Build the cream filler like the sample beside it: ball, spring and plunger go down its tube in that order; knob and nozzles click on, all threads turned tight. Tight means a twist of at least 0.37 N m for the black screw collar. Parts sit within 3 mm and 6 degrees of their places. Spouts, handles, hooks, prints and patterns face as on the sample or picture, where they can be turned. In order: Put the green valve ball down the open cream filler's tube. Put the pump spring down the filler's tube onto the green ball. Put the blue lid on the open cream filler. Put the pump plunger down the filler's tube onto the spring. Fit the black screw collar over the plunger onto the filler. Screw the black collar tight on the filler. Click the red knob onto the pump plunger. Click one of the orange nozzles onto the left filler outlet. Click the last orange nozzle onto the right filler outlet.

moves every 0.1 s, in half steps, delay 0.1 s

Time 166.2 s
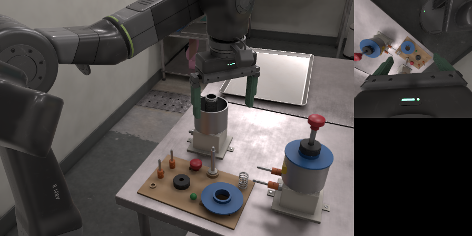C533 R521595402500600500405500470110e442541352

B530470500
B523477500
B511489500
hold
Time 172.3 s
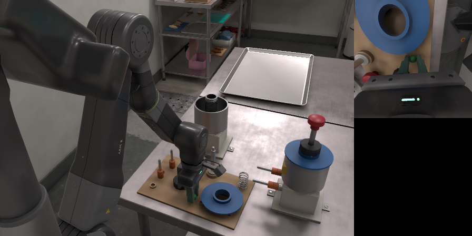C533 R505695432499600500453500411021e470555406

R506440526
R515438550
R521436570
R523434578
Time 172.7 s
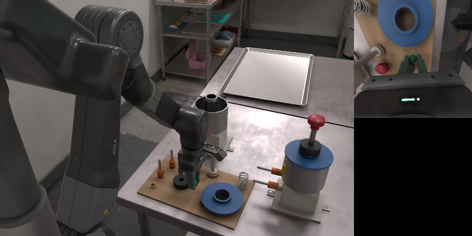C533 R507681440500600500454500411021e464551400

R523434580
R523434580
R523434580
R523434580
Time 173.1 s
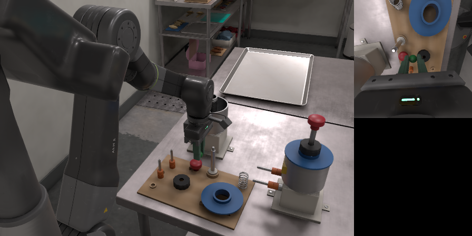C533 R512667458500600500453500412021e464552403

R523434580
R523434580
R523436580
R523434580
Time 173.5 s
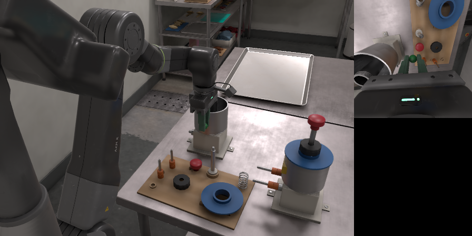C533 R517654474500600499453500411021e466555408

R523434578502500500500
R523436576
R521442570
R519454560
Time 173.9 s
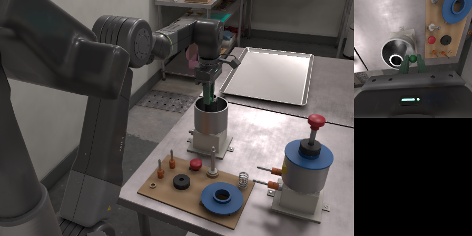C533 R522640492500600500453500412021e469561418

R512478540
R506502524
R502510510
R500510502
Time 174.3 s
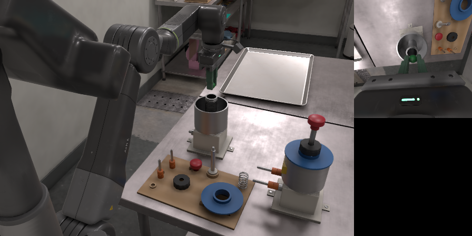C533 R525635502500600500453500411021e472568426

hold
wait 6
R498498496
hold
hold
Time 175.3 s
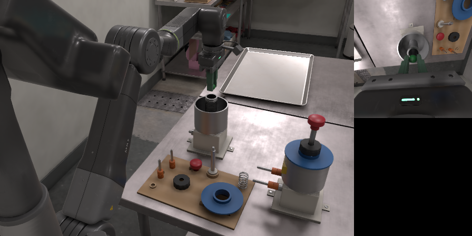C533 R525636502500600500453500412021e472569426

hold
R498512496
R498524494
R498526494
R498520496
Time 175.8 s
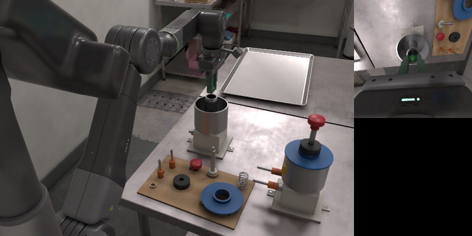C533 R525640502500600500453500412021e472569426

R498514496
R498510498
R498506498
hold
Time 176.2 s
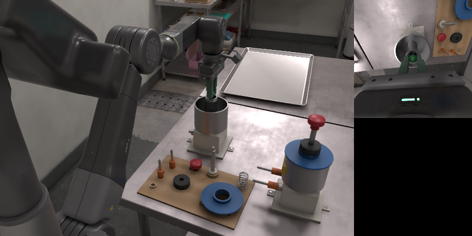C533 R525643502500600500453500412021e472569427

hold
hold
R500496496500500500516
hold
R498498498
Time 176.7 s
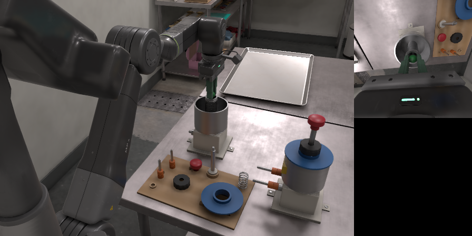C533 R525643502500600500453500412027e472569427

hold
hold
hold
hold
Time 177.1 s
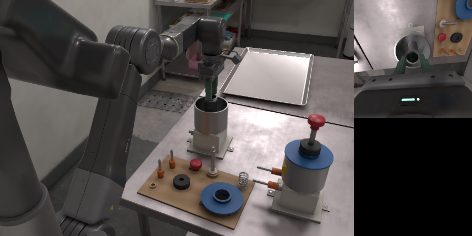C533 R525644502500600500453500412037e472569427

hold
hold
hold
hold
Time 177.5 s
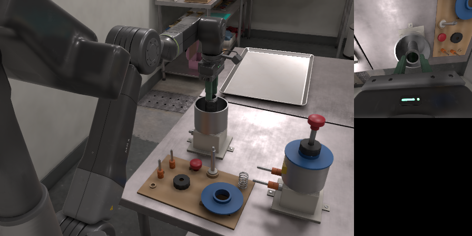C533 R525644502500600500453500412037e472569427

hold
hold
R500476496
R500458494
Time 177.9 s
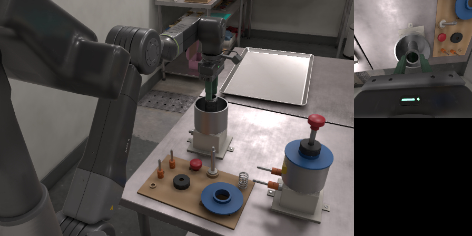C533 R525642502500600500453500411037e472569427

R502464484500502500500
R508484470500506500500
R517506446500508500500
R525524424500510500510
